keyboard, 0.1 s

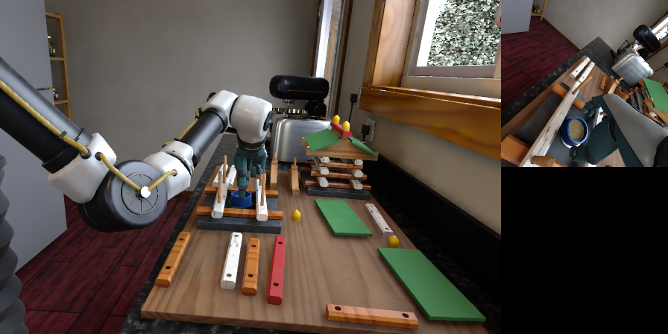R -2 285 783, 1 100 0, 1 0 100, 65, tips 15 7 124, 24 87 125, 7 87 125, -10 40 66, -22 40 59. Base. Camera 366, 2 28 96, 100 -6 0

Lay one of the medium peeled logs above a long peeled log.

> r7 x14 thumb 0 12 0 index 0 -13 0 middle 0 -13 0
